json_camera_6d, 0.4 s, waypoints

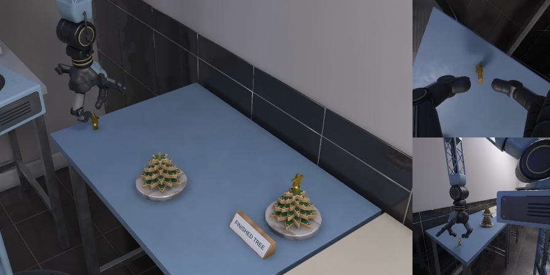R -348 -79 1713, 5 77 64, 42 -59 69, 33, tips 0 -29 158, 30 124 157, 0 27 160, -30 125 156. Camera 971, -1 -82 -57
{"arm": {"position": [-0.348, -0.079, 1.713], "rotation": [-0.905, -0.237, 0.352, 0.422, -0.592, 0.686], "gripper": 0.033, "thumb": [0.000, -0.029, 0.158], "index": [0.030, 0.124, 0.157], "middle": [0.000, 0.027, 0.160], "ring": [-0.030, 0.125, 0.156]}}

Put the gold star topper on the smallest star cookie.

{"arm": {"position": [-0.348, -0.051, 1.730], "rotation": [-0.928, -0.207, 0.308, 0.369, -0.604, 0.706], "gripper": 0.022, "thumb": [0.000, -0.024, 0.158], "index": [0.030, 0.124, 0.158], "middle": [0.000, 0.021, 0.160], "ring": [-0.030, 0.126, 0.156]}}
